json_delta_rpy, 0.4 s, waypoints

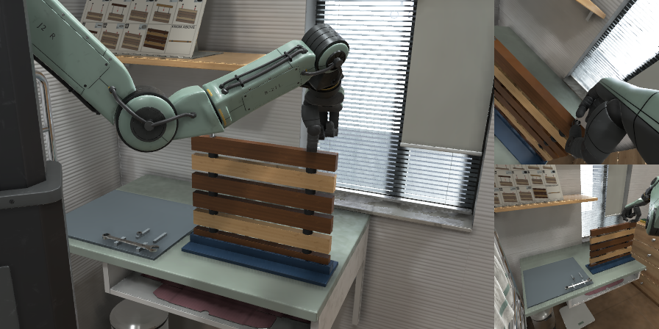R 159 -642 1039, 0 0 -100, 84 -54 0, 8, tips 22 37 128, 24 75 130, 8 53 89, -13 48 80. Base. Camera -745 -152 1342, 89 -33 -31, -34 -94 1

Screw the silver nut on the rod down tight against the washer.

{"arm": {"position": {"x": 1.8, "y": -0.5, "z": 0.4}, "rotation": {"roll": -0.1, "pitch": 0.2, "yaw": 27.1}, "grip": 0.08, "thumb": {"thumb_x": 0.1, "thumb_y": -1.4, "thumb_z": -0.3}, "index": {"index_x": 0.1, "index_y": 1.2, "index_z": -0.4}, "middle": {"middle_x": 0.0, "middle_y": 0.0, "middle_z": 0.1}, "ring": {"ring_x": 0.0, "ring_y": 0.0, "ring_z": -0.1}}, "base": {"forward": 0.0, "left": 0.1, "turn_left": 0.0}}
